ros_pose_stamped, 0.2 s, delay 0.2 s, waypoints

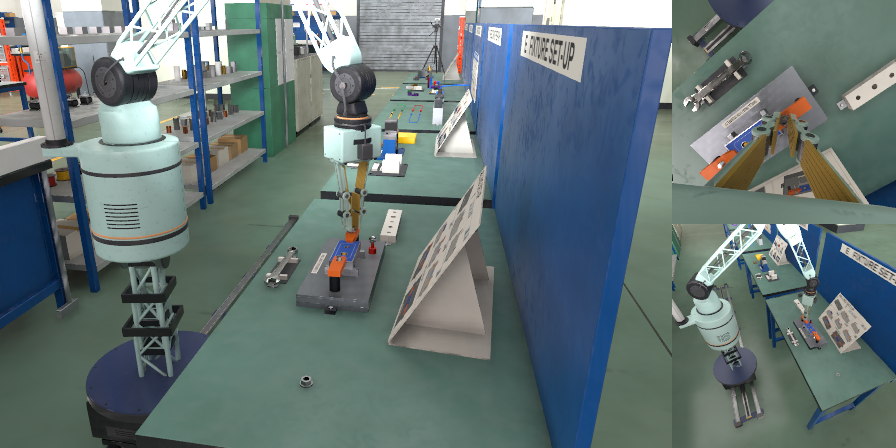R -343 -664 115, 0 1 -100, 56 -83 0, 16. Base. Camera -1640 -615 586, 94 -1 -35, -1 -100 0
pose: {position: {x: -0.3428, y: -0.6643, z: 0.1153}, orientation: {x: -0.957, y: -0.291, z: -0.001, w: 0.002}}
gripper: {position: 0.0157}
base: {forward: 0.0000, left: 0.0000, turn_left: 0.000}

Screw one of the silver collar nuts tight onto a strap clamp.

pose: {position: {x: -0.3434, y: -0.6654, z: 0.1152}, orientation: {x: -0.999, y: 0.032, z: 0.000, w: 0.001}}
gripper: {position: 0.0089}
base: {forward: -0.0002, left: 0.0000, turn_left: 0.001}
